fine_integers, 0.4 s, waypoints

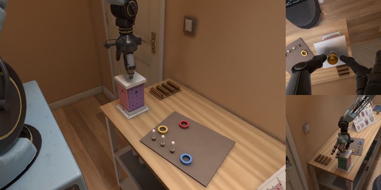R 566 399 1053, 0 0 -100, 32 95 0, 40, tips 0 -32 176, 30 125 157, 0 30 178, -30 123 159. Base. Camera 158 -308 1474, 46 68 -57, 81 -58 -3
56575,39893,105340,5133,30977,6,3951,0,-3246,17593,3034,12484,15665,0,3035,17823,-3034,12272,15883,0,0,0

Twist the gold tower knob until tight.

56601,39712,105356,-6974,30609,-6,3926,0,-3255,17586,3034,12441,15679,0,2988,17812,-3034,12459,15706,2,3,1
